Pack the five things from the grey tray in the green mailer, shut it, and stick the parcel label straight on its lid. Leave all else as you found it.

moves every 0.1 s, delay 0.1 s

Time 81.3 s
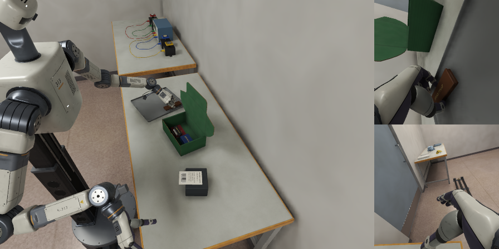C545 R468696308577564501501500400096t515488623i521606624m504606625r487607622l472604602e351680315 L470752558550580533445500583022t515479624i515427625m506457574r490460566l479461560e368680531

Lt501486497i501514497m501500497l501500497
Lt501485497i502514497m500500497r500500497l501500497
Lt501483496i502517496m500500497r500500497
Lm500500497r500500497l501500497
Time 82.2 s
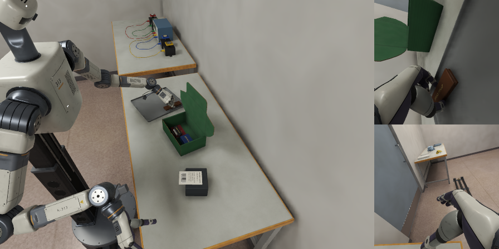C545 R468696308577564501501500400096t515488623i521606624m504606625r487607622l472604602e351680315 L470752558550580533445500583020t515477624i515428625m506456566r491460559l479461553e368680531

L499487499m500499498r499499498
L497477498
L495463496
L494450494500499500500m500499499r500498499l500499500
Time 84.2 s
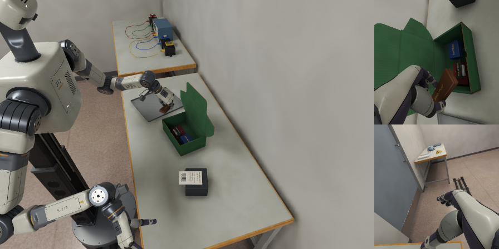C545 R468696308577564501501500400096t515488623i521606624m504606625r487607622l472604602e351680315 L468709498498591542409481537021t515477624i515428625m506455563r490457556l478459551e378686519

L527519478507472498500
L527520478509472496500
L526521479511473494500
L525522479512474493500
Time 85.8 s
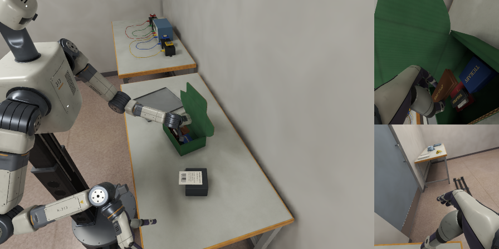C545 R468696308577564501501500400096t515488623i521606624m504606625r487607622l472604602e351680315 L489728479472580553412500452021t515477624i515428625m506455563r490457556l478458551e406685478

L500533501e505497501
L500531501e503498497
L500523500e503497498
L500515499e504497501
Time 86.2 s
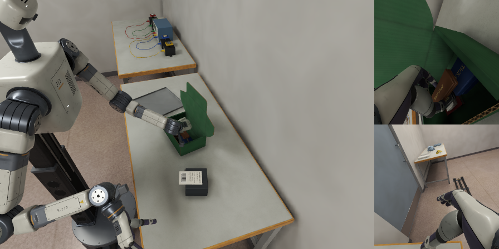C545 R468696308577564501501500400096t515488623i521606624m504606625r487607622l472604602e351680315 L489740479471580553412500452021t515477624i515428625m506455563r490457556l478458551e407683478

L500509499t501488498i502512498e504497503
L500504500t500496499i500504499
Lt500501500i500499500
Lt500503500i500497500
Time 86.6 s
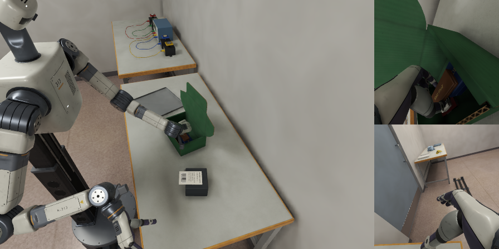C545 R468696308577564501501500400096t515488623i521606624m504606625r487607622l472604602e351680315 L489743479472580553412500453022t514478624i515427625m506455563r490457556l478458551e409682478

Lt500505500i500495500
Lt500507500i500493500m500501505r500502504l501502502
Li500496500m500502507l500501503
Lt501503500m500502508r500502507l501502505
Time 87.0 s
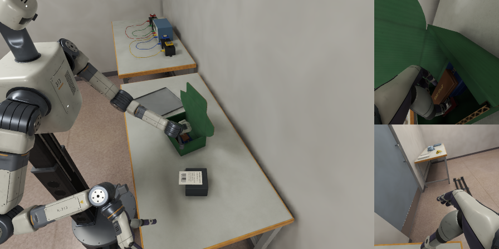C545 R468696308577564501501500400096t515488623i521606624m504606625r487607622l472604602e351680315 L489743479472580553412500453031t514484624i515421625m506456566r490458558l478459552e409682478

Lm500500506r500500504
Lr500500504l500500502
Lm500500502l500500502
Lr500500502
Lm500500501
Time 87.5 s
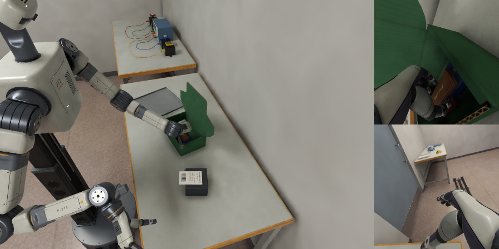C545 R468696308577564501501500400096t515488623i521606624m504606625r487607622l472604602e351680315 L489743479472580553412500453033t515486624i515420625m506457573r490459564l478460557e409682478

Lr500501501l500500502
L500498500r500501501
L500494500l501500501
L500486501
L500474501
L498462500
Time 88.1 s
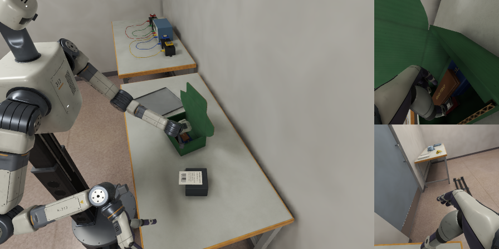C545 R468696308577564501501500400096t515488623i521606624m504606625r487607622l472604602e351680315 L489742479472580553412500453033t515486624i515420625m506456574r490460566l479461559e409683479

L496451497
L490447495
L485448492
L481458490
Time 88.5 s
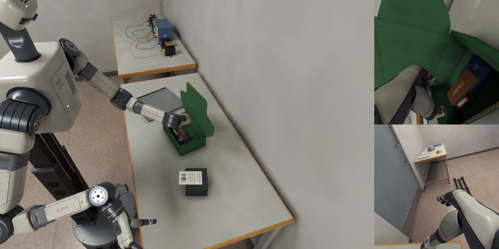C545 R468696308577564501501500400096t515488623i521606624m504606625r487607622l472604602e351680315 L488724478472580553412500453033t515486624i515420625m506456574r490460566l479461559e407683483

L484470491
L489483494501500501500
hold
hold
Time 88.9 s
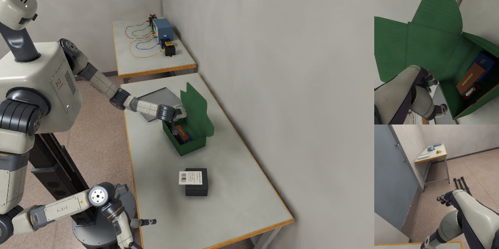C545 R468696308577564501501500400096t515488623i521606624m504606625r487607622l472604602e351680315 L482711475472580553412500453033t515486624i515420625m506456574r490460566l479461559e406684484

L500500500
hold
hold
Lt500503501i500496501m500500504r500500501
Lt500511502i502487502m499497521r500502512l501502505
